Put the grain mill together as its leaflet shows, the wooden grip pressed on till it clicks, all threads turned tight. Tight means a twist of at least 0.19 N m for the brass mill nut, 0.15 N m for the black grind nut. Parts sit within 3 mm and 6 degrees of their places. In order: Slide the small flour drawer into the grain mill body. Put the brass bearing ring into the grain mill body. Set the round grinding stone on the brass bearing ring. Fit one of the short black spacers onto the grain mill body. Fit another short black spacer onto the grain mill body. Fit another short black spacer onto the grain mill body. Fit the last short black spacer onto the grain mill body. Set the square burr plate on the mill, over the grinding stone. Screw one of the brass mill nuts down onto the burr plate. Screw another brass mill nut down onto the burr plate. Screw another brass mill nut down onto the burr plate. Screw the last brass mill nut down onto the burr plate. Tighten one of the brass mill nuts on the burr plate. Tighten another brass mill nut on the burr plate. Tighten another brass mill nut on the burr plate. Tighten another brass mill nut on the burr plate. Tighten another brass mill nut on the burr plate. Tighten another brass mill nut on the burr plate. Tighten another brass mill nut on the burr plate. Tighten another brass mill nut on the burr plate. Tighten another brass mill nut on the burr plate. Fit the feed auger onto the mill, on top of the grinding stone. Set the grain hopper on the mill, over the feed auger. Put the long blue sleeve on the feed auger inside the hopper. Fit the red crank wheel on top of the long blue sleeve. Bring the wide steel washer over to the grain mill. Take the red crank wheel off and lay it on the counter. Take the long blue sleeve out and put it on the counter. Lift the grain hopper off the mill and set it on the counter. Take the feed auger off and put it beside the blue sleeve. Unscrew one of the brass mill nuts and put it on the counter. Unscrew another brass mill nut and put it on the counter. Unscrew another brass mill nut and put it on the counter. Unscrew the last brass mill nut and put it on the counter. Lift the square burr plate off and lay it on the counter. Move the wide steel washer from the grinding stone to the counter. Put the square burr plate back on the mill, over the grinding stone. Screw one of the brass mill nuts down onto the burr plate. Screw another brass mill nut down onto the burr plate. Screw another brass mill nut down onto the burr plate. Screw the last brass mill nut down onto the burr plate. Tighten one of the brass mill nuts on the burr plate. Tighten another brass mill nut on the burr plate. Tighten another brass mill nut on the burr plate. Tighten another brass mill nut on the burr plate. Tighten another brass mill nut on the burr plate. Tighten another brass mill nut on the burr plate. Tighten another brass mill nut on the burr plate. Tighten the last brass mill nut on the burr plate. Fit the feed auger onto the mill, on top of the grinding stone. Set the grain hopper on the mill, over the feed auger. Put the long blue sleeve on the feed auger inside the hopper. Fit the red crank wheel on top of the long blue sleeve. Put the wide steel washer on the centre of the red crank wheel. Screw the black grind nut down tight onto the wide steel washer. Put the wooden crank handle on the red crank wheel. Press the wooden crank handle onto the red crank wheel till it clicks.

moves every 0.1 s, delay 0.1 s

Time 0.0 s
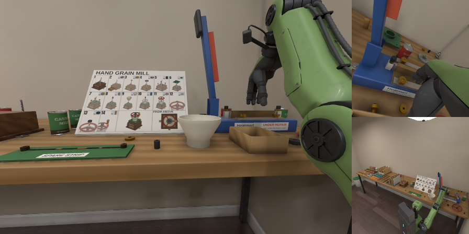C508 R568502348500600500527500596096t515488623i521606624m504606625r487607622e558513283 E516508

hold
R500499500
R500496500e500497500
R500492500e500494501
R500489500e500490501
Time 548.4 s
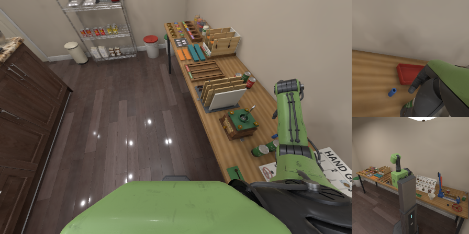C558 R644637333500600500590500456019t515523624i515571625m507544574r490541565e603603273 E500558

R493503502500495500500
R486506504500490500500
R480508504500486500500
R477509504500485500500
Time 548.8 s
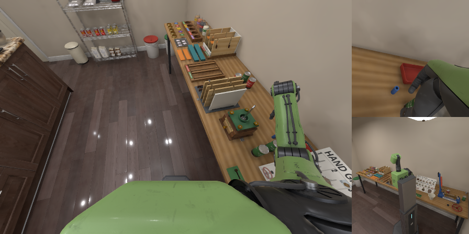C558 R640639334501600500594499465019t515523624i515571625m507544574r490541565e602605271 E500558

R475509503500484500500
R475509502500484500500
R476508502500485500500
R477507501500486501500
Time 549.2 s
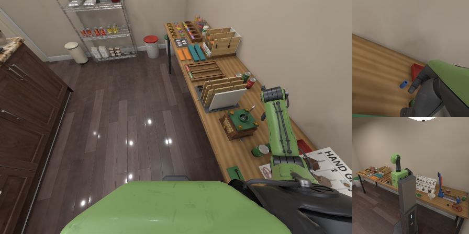C558 R630643335501600500599499488019t515523624i515571625m507544574r490541565e600610266 E500558

R480505501500489501500
R485504500500491500500
R491503500
hold
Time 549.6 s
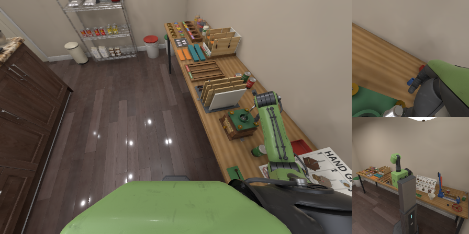C558 R623645334500600500600500503019t515523624i515571625m507544574r490541565e598614261 E500558

R499500501
hold
R500501500500499500500
R500509500500497500500
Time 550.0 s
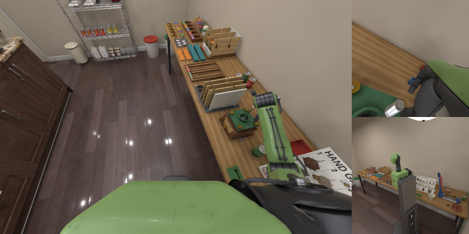C558 R622645335500600500600500503019t515523624i515571625m507544574r490541565e598614261 E500558

R500517500500495500500
R499518500500494500500
R499514500500495500500
R500508500
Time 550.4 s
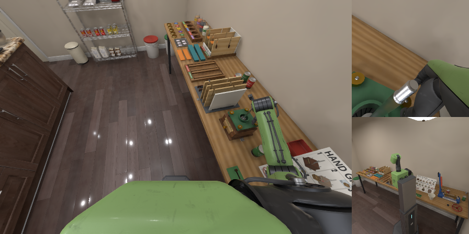C558 R622651335500600500599500510019t515523624i515571625m507544574r490541565e597615258 E500558

R500503500500499500500
hold
hold
Rt500506500i500496500
hold
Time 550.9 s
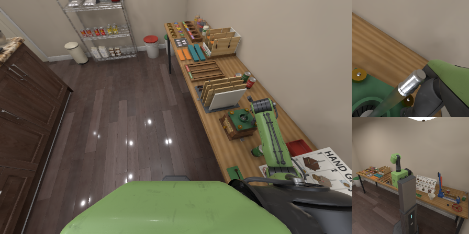C558 R622653335500600500599500512019t515523624i515571625m507544574r490541565e597616257 E500558

Rt500506500i500496500
Rt500505500i500496500
Rt500499500i500496500
Ri500496500
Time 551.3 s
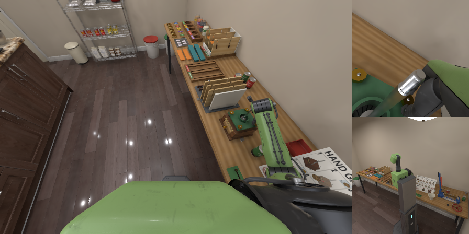C558 R622652335500600500599500512011t515529625i515565625m507544574r490541565e597616258 E500558

Rt501502499i500499500
Rt501510498i501494498
Rt501515496i501489496m500500497r500500497
Rt502517496i502487496
Ri502487496m500500497r500500497
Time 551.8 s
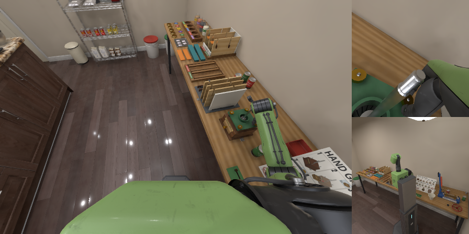C558 R622653335500600500599500512009t515530624i515564625m507544572r490541564e597616257 E500558

Rm500500497r500500497
Rt502516495i502487496m500500497
Ri502486496m500500497r500500497
hold
